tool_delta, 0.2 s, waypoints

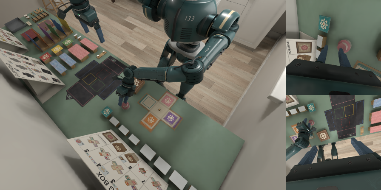R -268 424 583, 0 100 0, -74 0 67, 110. L -180 742 376, -35 84 -41, 55 54 64, 34. Base. Camera 1643, -7 87 49, 100 8 0

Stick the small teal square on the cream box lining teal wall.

R500500500 L549479508512501501500 B500500500
